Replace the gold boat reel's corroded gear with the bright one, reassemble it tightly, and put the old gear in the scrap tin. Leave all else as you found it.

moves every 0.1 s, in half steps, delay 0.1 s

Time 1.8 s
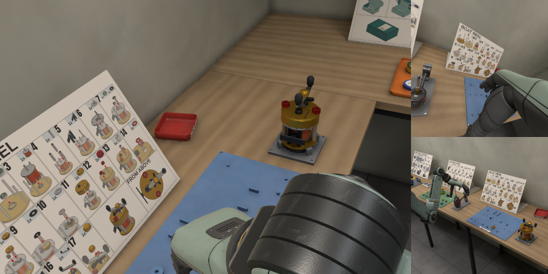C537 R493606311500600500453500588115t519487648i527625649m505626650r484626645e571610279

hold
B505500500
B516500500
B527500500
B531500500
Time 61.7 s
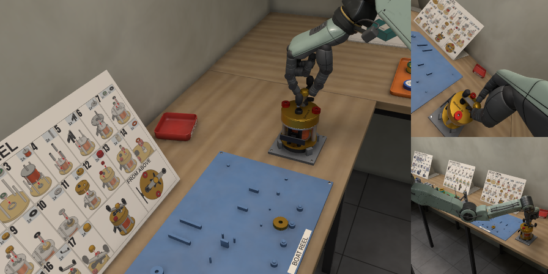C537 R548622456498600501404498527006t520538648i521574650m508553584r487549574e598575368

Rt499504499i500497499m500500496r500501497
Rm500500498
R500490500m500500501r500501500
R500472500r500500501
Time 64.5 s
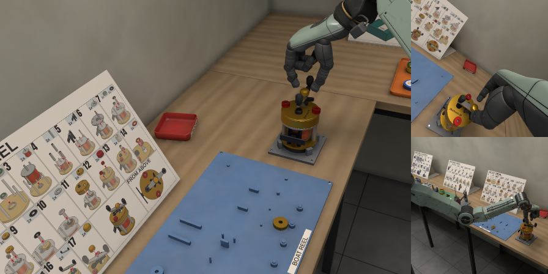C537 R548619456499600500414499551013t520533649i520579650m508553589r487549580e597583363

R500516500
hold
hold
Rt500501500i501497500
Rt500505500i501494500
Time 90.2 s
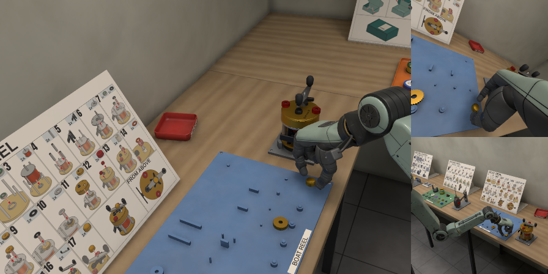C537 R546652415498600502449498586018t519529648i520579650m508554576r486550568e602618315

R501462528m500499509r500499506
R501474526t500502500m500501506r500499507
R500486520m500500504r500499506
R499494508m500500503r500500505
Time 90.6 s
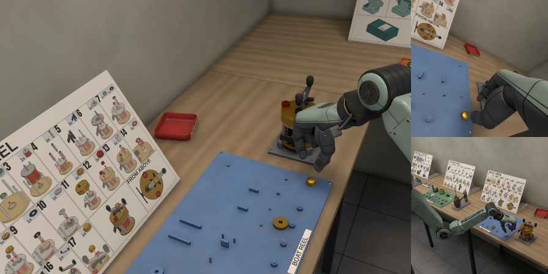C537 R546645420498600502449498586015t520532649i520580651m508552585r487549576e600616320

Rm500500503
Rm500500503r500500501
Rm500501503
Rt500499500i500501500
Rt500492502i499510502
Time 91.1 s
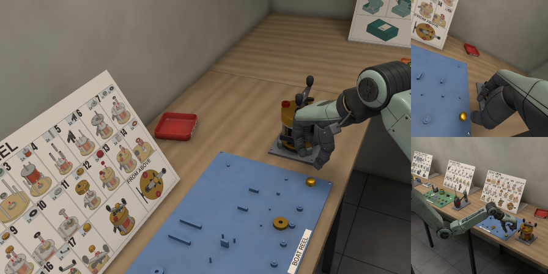C537 R546645421499600501449498586015t520532649i520580651m508552589r487548579e599615322

Rt499477503i498526502
Rt500464500i499537499
Rt500464497i500532496
Ri501518496
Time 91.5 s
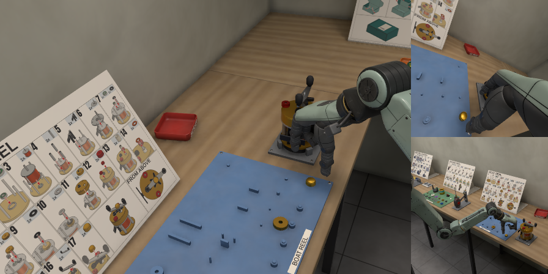C537 R546645421499600502449498586060t519504651i519613652m508553590r487548579e599615322

hold
hold
hold
R500478500t500507501i500497501
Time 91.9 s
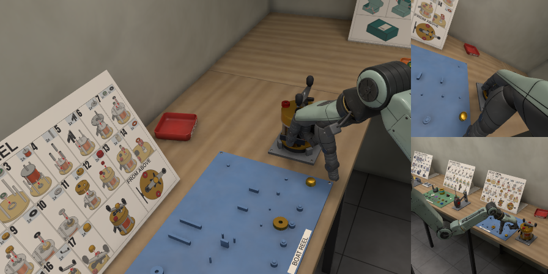C537 R546645421499600502449498586082t519487648i520624649m508553590r487548579e599615322

R500454500t500510501i500494501
R500430504502496500500t500512501i500491501
R499412506500494498500t500511500i500490500
R501400508500494498500t500511500i500490500
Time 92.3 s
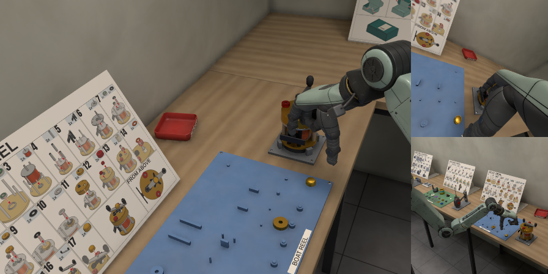C537 R546633421498600503447497585066t520499649i520616650m508553590r487548579e598614324

R501400514500490500500t500510499i500490500
R502420536502482498500t500509495i500490498
R503442563504472496500t501510488i500490492
R506470579504468498500t502510484i501490487
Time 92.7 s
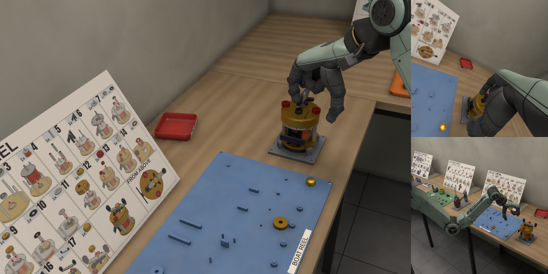C537 R546613427500600505438496578045t520513646i520602649m508553590r487548579e595607336

R507490587504466498500i502491484
R507498587506466499500t501506491i502491488
R505500583508468499500t501508496i502491494
R505514569508472499500t500510498i501490499
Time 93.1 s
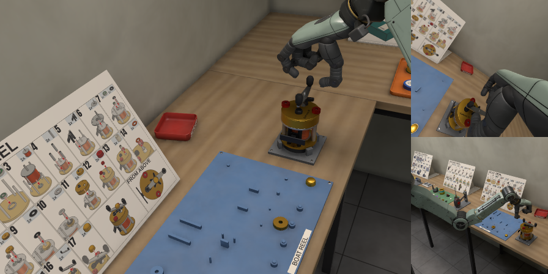C537 R547611446500600508420496559028t522523630i522588631m508553590r487548579e596595352

R503530551506480501500t500509499i500495500
R501536528504490500500i500495500
R501536510t500500499i500496500
R500524500t500499500
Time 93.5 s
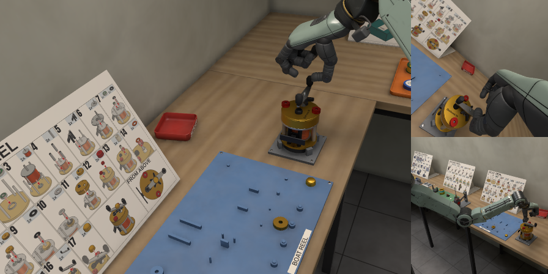C537 R548617456500599510413495548014t522533629i523580631m508553590r487548579e597586360

Rt500501500
Rt500503500
Rt500501499i500498499m500500499
Rt501500500i500500499m500499500
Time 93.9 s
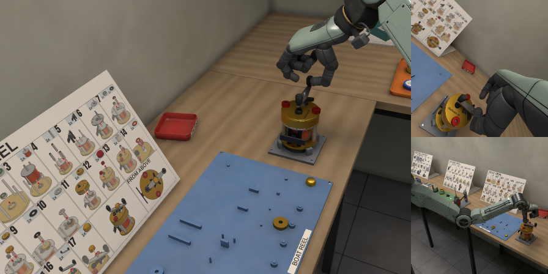C537 R548619456500599511413494548012t522534628i523577631m508553590r487548579e597587359

Rt500501500i500501500
Ri500501501
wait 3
R500522500500496500500
R500542500500492500500
R500544500m500501500
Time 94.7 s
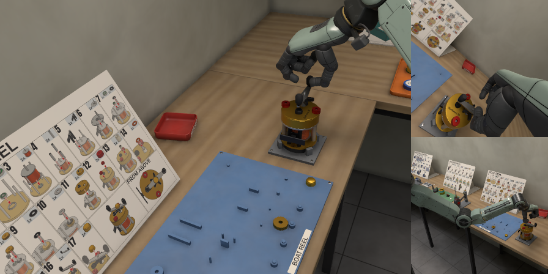C537 R548621456499599511412494547011t522535628i523578631m508552590r487548579e597588359

R500532500500498500500
R500518498
hold
hold
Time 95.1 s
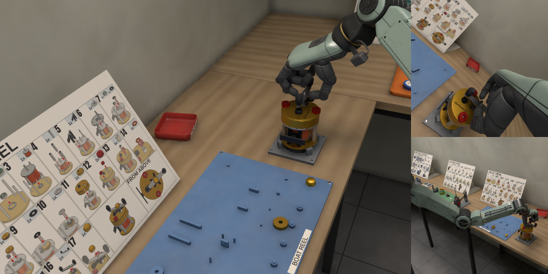C537 R548628456499599510411495545011t522535628i523578631m508553590r487548579e598588359

Rt500501500i500498499
Rt500505500i500494499
hold
Ri500495500
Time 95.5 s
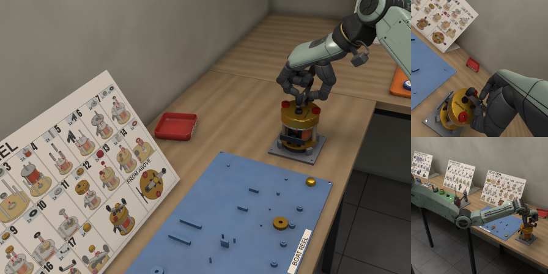C537 R548628456499599511411494545007t522538628i524574630m508553590r487548579e598589358

Ri500496500
Rt500496500i500496500
Rt500498499i500499499
Rt501502499i501497498m500500497r500500498
Rt501506498i501495497m500499496r500500496
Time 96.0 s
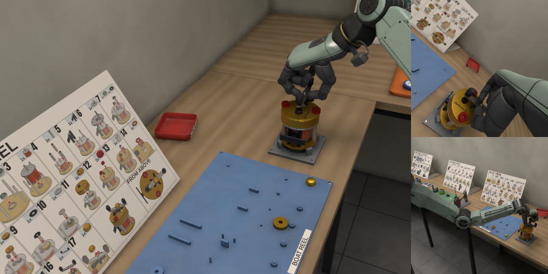C537 R548628456499599511411494545005t522537628i524570631m508553590r487548579e598589358

Rt501506498m500500496
Rt500507498i501493497m500500496r500500496
Ri501492497m500500496r500500497
Rm500500496r500500497
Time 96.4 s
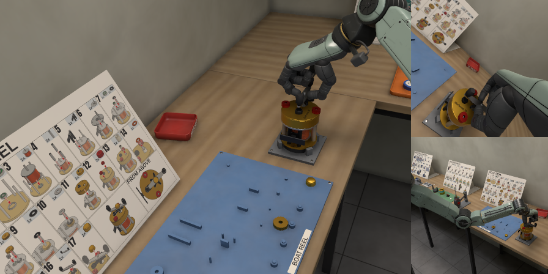C537 R548628456499599511411494545004t522539628i524570630m508553585r487548575e598589358

Rt501507497m500500496r500501497
Rm500500496r500501497
R500498500
R500476500m500500497r500501497
